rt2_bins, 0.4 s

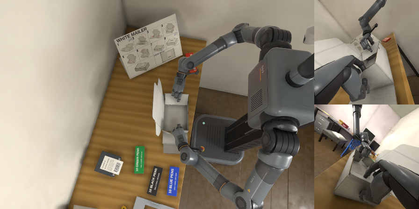R 435 -96 61, 5 33 -94, 16 93 33, 22, tips 17 21 123, 26 74 125, 6 44 71, -13 41 64. L 409 119 35, 20 -38 -90, -40 81 -43, 0, tips 15 -39 104, 25 -53 108, 6 -45 63, -14 -43 56. Base. Camera 486 406 1309, 6 -33 -94, -99 -15 -1

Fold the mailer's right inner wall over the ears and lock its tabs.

0 128 129 128 128 128 128 235 128 128 128 128 129 128 128 128 128 128 128 128 128 129 128 128 128 128 255 128 128 128 128 128 128 128 128 128 128 128 128 128 128 128
